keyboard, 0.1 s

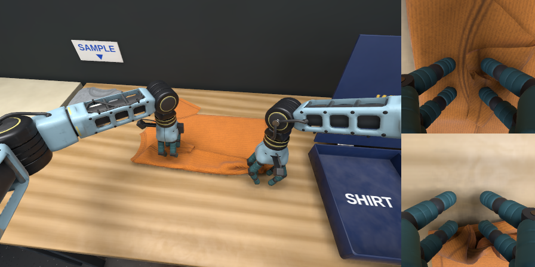R 189 531 292, -2 99 -17, -100 0 9, 23, tips 19 -20 131, 19 20 131, -19 19 131, -19 -20 131. L -100 539 401, 0 100 0, 9 1 100, 25, tips 19 21 131, 19 -21 131, -19 -21 131, -19 20 131. Base. Head 6 49. Camera 1366, 0 75 66, 100 0 0

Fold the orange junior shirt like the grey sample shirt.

R> r1 w2 L> f1
